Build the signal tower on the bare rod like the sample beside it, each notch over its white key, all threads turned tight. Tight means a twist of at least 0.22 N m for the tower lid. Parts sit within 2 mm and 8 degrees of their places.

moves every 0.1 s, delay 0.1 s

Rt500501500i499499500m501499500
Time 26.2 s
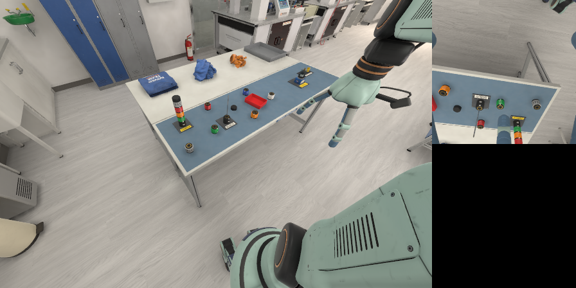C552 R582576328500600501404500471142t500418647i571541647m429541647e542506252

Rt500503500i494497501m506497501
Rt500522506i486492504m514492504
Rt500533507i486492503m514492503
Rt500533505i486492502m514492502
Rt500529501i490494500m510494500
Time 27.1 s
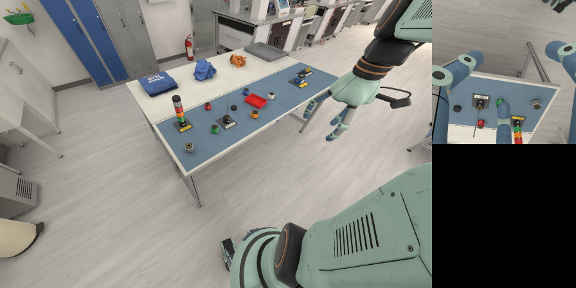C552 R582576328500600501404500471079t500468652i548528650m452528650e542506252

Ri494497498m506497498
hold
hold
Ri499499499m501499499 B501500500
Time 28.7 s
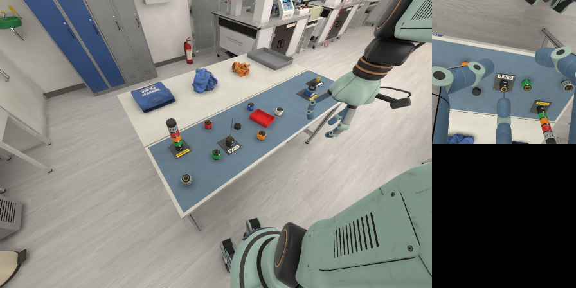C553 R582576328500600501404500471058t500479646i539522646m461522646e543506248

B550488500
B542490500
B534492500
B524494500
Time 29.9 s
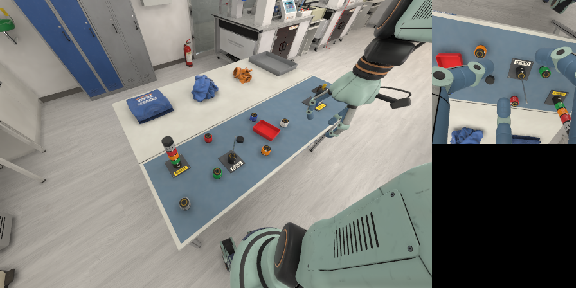C552 R582576328500600501404500471058t500479646i539522646m461522646e542506252

R494504499
R487511500500501501500
R475520500500502503500
R464528499500503505500
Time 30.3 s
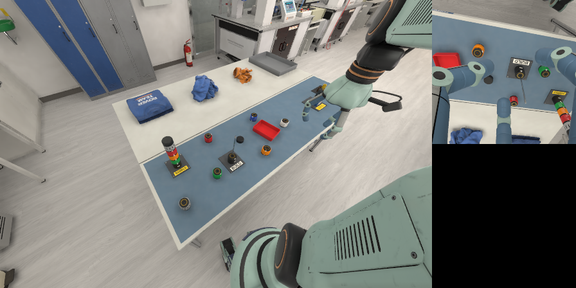C552 R578579328499600501404499472058t500479646i539522646m461522646e542506251

R456534499500503506500
R453537499499504506500
R453538500499504507500
R452539501499505508500
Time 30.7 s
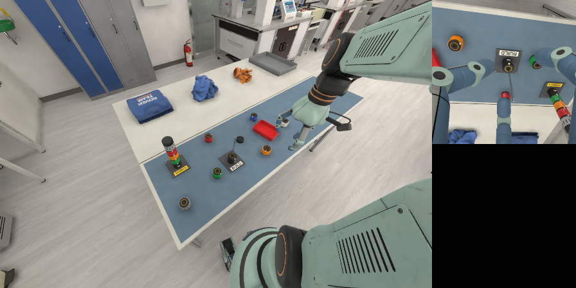C552 R559594328491600500403491477058t500479646i539522646m461522646e542505249

R452538501499505509500
R452538502499505509500
R452539503499505508500
R453540504499505508500
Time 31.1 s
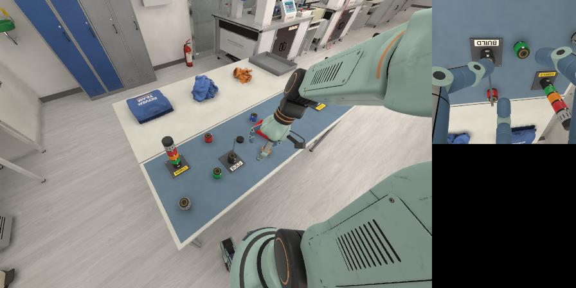C552 R538611328479598499403479484058t500479646i539522646m461522646e544506254

R454541504499505509500
R456542505499505509500
R457544507499504508500
R460545509499504507500
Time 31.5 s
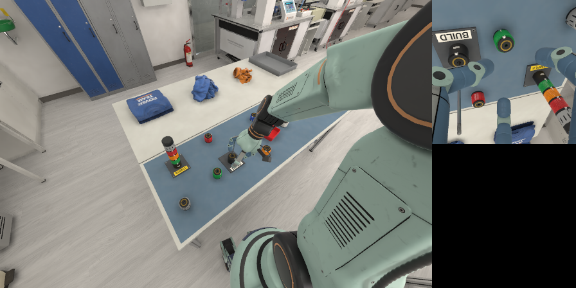C552 R517629330468595498406468492058t500479646i539522646m461522646e543508268

R465544508499504506500
R473541507499503505500
R483532505500502504500
R492521503
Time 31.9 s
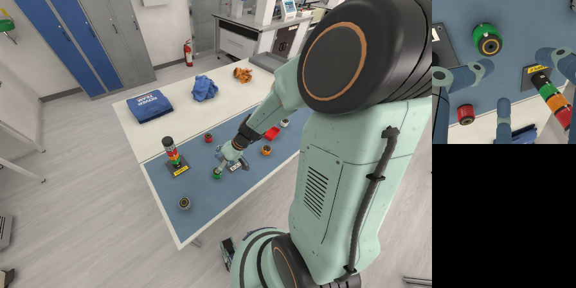C552 R503647333461592498408461497058t500479646i539522646m461522646e538516288

R497510501
hold
hold
hold
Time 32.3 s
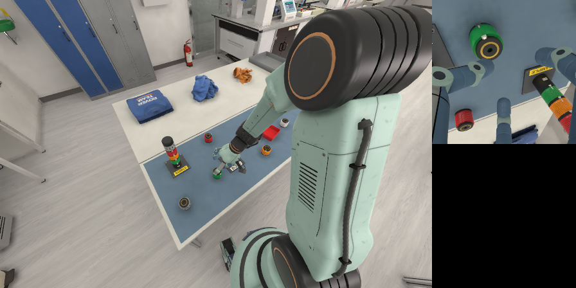C552 R502651334460591499409460497058t500479646i539522646m461522646e536519293

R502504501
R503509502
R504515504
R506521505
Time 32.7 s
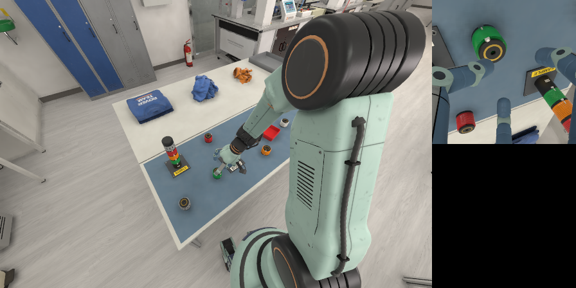C552 R503654334459591499409459497058t500479646i539522646m461522646e536520295

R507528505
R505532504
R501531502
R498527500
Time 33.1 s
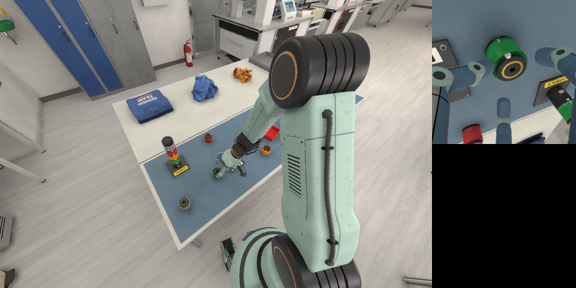C552 R505666336459591498409459497058t500479646i539522646m461522646e536528305

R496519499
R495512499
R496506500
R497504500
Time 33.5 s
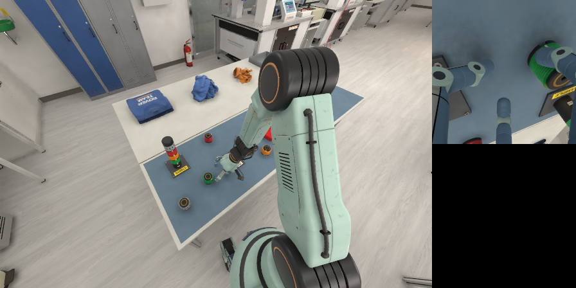C552 R503674336460591499409460497058t500479646i539522646m461522646e533534311

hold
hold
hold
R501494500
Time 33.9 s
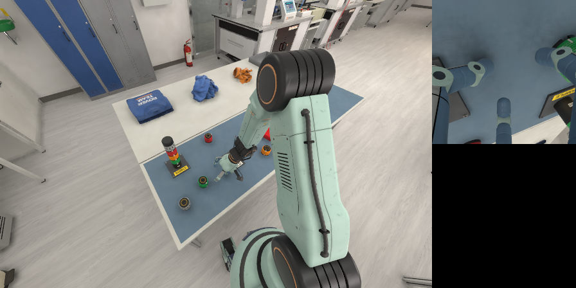C552 R503674336460591499409460497058t500479646i539522646m461522646e533535312

R501488500
R501478499
R500468498500499500500
R491463494500491500500
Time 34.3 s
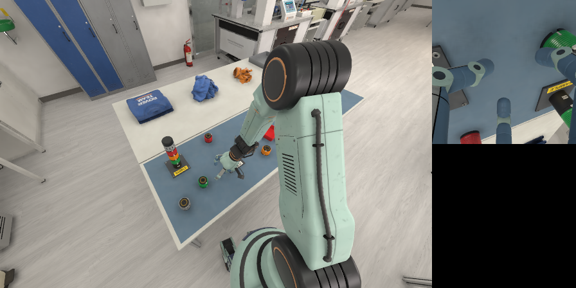C552 R503667336460591499409459497058t500479646i539522646m461522646e534531308

R480465489500483500500
R470473484500478500500
R465482481500476500500
R471491485499483501500
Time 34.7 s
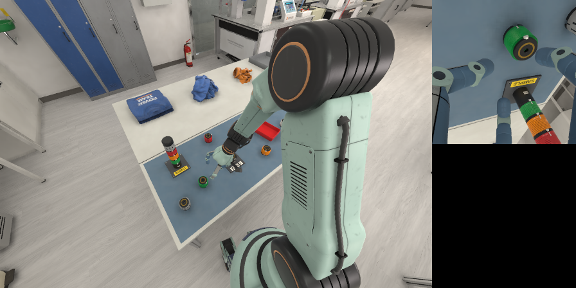C552 R493654330462592489412460473058t500479646i539522646m461522646e532522297

R480496491499491501500
R491499495
R497499498500499501500
hold
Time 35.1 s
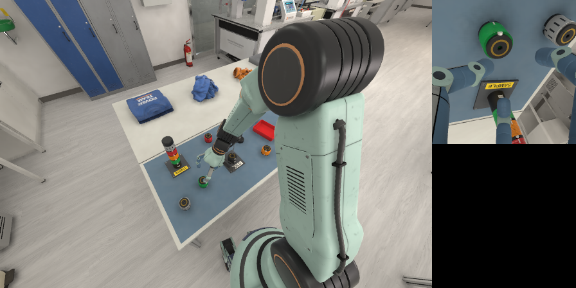C552 R486652326463591483417459463058t500479646i539522646m461522646e528522295

hold
R500506501
R501512501
R501522501
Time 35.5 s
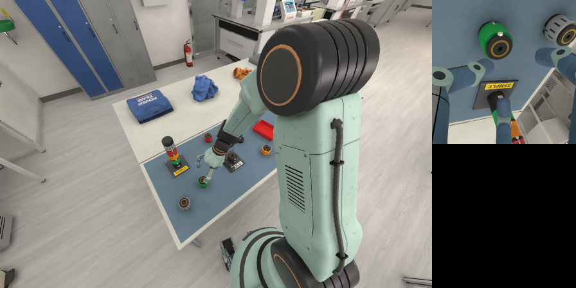C552 R486653326462591483417459462058t500479646i539522646m461522646e528522295

R500530500
R500535500500500499500
R499536499
R497528498
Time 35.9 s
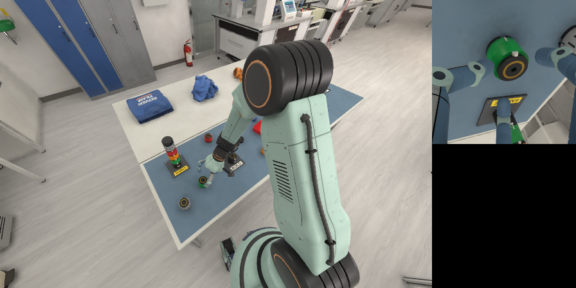C552 R486667326463591483417459462058t500479646i539522646m461522646e525530304

R495519497
R495510498
R497505499
R499502499
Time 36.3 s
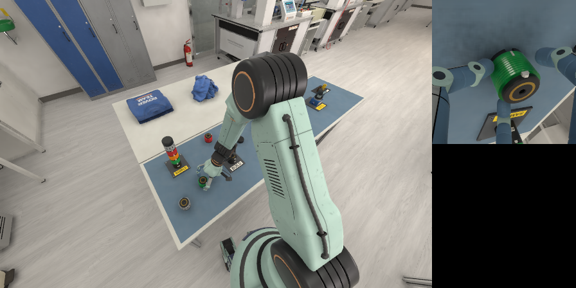C552 R484674325463591483417460462058t500479646i539522646m461522646e521536309

hold
hold
Ri495497501m505498501
hold
Rm505497501
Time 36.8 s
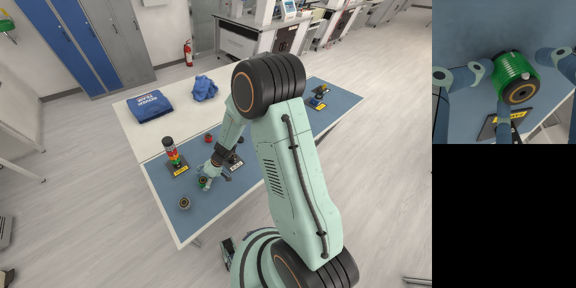C552 R484674325463591483417460462057t500479646i539522647m461522647e521536309

Ri494497501m505497501
Ri494497500m506496500
Ri494497500m506496500
Ri493496500m507496500
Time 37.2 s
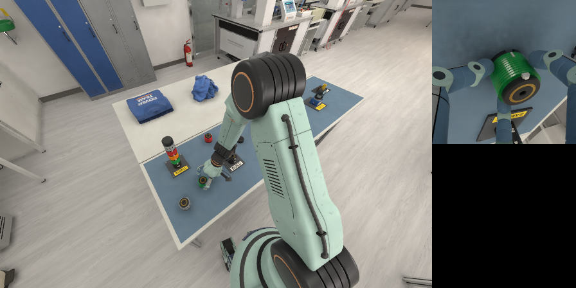C552 R484674325463591483417460462047t500479646i532518648m468519648e521536309

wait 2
Rt500501501i494498499m506498499
hold
Rt500502501
R500500500t500502500
R500495500
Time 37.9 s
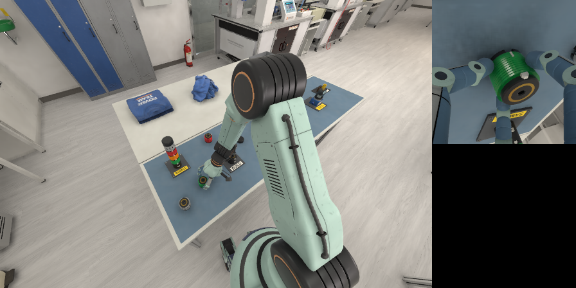C552 R484674325463591483417459462045t500479648i531517649m469517649e521536309

R500487501
R504472503500501500500
R510459506
R517451510500503500500
